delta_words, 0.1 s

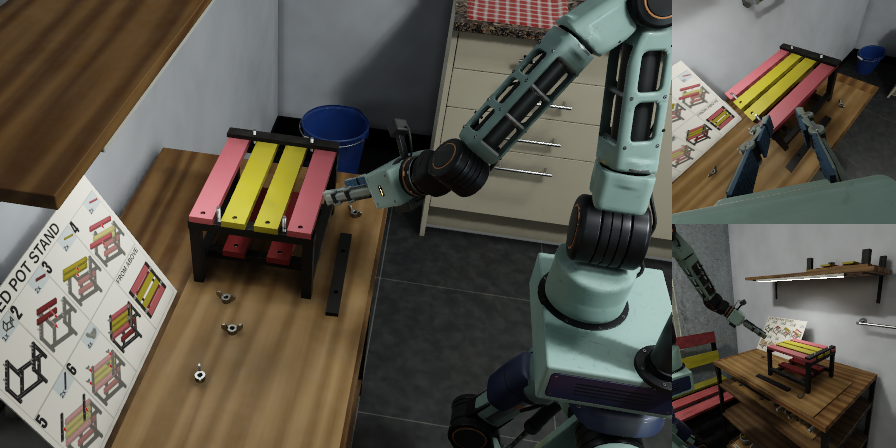R 58 794 1055, -56 61 57, 72 0 70, 42. Base. Camera 1064, 3 64 77, 100 -5 0

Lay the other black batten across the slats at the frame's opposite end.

R down 13 near 1 cw 4 B500500500
